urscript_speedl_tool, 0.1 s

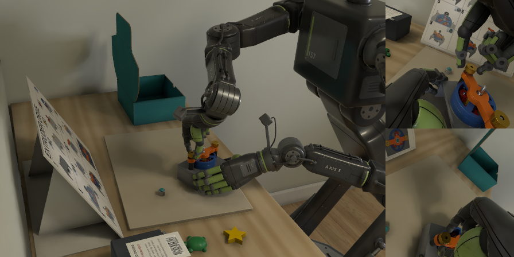R 28 617 1013, 0 100 0, -47 0 88, 13, tips 15 28 124, 15 67 125, 7 45 64, -10 42 57, -22 41 51. L 82 681 1024, -62 53 57, 68 1 73, 96, tips 16 15 121, 22 -111 120, 5 -111 124, -11 -103 122, -28 -104 103. Base. Camera 1529, 2 48 88, 100 -5 0

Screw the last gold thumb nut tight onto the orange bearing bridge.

speedl(in_tool([0.003, 0.005, -0.008, -0.01, 0.00, -1.00]), a=5) # right
rq_move(216) # right
set_thumb([0.000, 0.000, 0.000]) # right
set_index([0.000, 0.000, 0.000]) # right
set_middle([0.000, 0.000, 0.000]) # right
set_ring([0.001, -0.015, 0.027]) # right
set_little([0.000, 0.000, 0.000]) # right
speedl(in_tool([0.000, 0.000, 0.000, 0.00, 0.00, 0.00]), a=5) # left
rq_move(0) # left
set_thumb([0.000, 0.000, 0.000]) # left
set_index([0.000, 0.000, 0.000]) # left
set_middle([0.000, 0.000, 0.000]) # left
set_ring([0.000, 0.000, 0.000]) # left
set_little([0.000, 0.000, 0.000]) # left
set_base([0.000, 0.000, 0.00])
